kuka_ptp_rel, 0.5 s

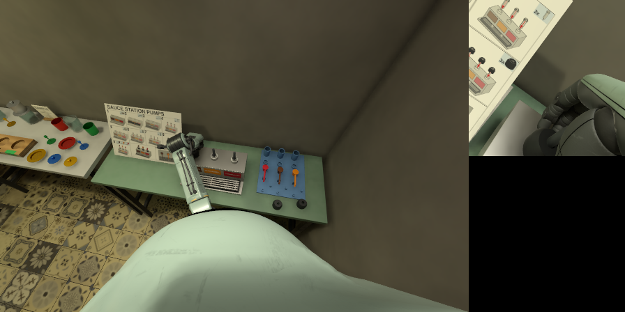R joints -15 19 85 -21 -73 35, 693 114 136, 0 0 -100, 94 -33 0, 39, tips 19 27 149, 31 86 150, 8 85 149, -14 52 67. Torso joints 737. Base. Head -8 56. Camera 100 -10 945, 55 -8 -83, -14 -99 0

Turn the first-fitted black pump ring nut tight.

PTP_REL {A1 -5.36, A2 10.06, A3 -16.35, A4 -13.99, A5 -16.59, A6 40.20}
GRIP(24.8)
SET_thumb({thumb_x 0.9, thumb_y -6.1, thumb_z 1.3})
SET_index({index_x 0.2, index_y 3.7, index_z 0.6})
SET_middle({middle_x 0.0, middle_y 2.9, middle_z 0.1})
